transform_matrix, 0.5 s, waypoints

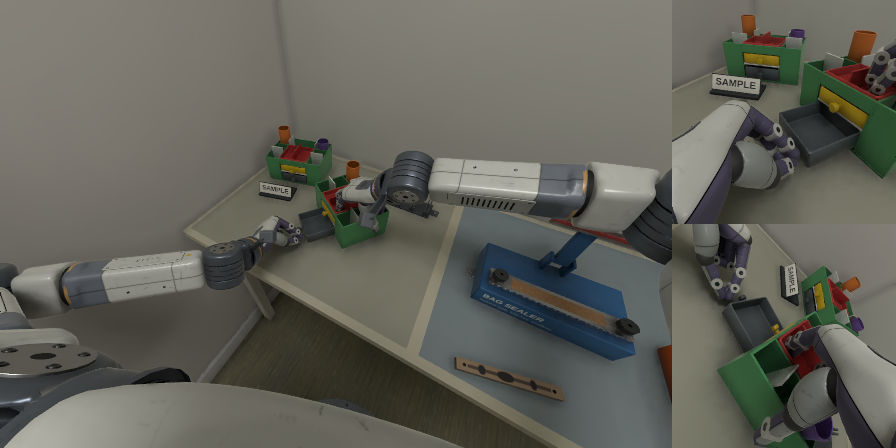R 542 65 88, 17 -4 -99, 45 89 4, 96, tips 15 -10 124, 23 103 125, 6 104 125, -10 40 66, -22 39 60. L 486 215 26, 42 -53 -74, -88 -45 -18, 0, tips 15 -42 124, 24 -50 125, 6 -50 125, -10 -41 60, -21 -40 54. Base. Head 14 49. Camera 124 18 536, 64 16 -75, 24 -97 0
right matrix: -0.877 0.450 0.166 0.542 0.450 0.892 -0.039 0.065 -0.166 0.041 -0.985 0.088; gripper: 0.096; thumb: 0.015 -0.010 0.124; index: 0.023 0.103 0.125; middle: 0.006 0.104 0.125; ring: -0.010 0.040 0.066; little: -0.022 0.039 0.060
left matrix: 0.235 -0.876 0.420 0.486 -0.723 -0.447 -0.527 0.215 0.650 -0.180 -0.739 0.026; gripper: 0.000; thumb: 0.015 -0.042 0.124; index: 0.024 -0.050 0.125; middle: 0.006 -0.050 0.125; ring: -0.010 -0.041 0.060; little: -0.021 -0.040 0.054
base: 0.000 0.000 0.000
head: 0.240 0.851

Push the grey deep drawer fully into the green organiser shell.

right matrix: -0.880 0.453 0.143 0.540 0.447 0.892 -0.070 0.064 -0.159 0.003 -0.987 0.076; gripper: 0.095; index: 0.024 0.101 0.126; middle: 0.007 0.099 0.126; ring: -0.010 0.040 0.067; little: -0.021 0.039 0.060
left matrix: 0.236 -0.877 0.418 0.516 -0.725 -0.445 -0.526 0.177 0.647 -0.179 -0.741 0.023; thumb: 0.015 -0.045 0.123; index: 0.023 -0.048 0.124; middle: 0.006 -0.049 0.124; little: -0.021 -0.041 0.055
head: 0.238 0.851
